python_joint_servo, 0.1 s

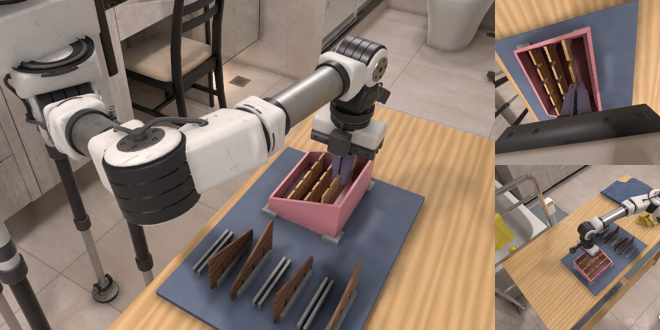R joints 23 105 -85 107 -74 90 -11, 642 249 87, 0 0 -100, 100 8 0, 3. Torso joints 573. Camera 886 -353 640, -46 61 -64, 80 60 0
arm.servo_j([0.410, 1.836, -1.487, 1.869, -1.294, 1.572, -0.183])
arm.gripper.move(0.003)
torso.move(0.573)

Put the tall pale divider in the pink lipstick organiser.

arm.servo_j([0.410, 1.823, -1.506, 1.879, -1.313, 1.556, -0.179])
arm.gripper.move(0.000)
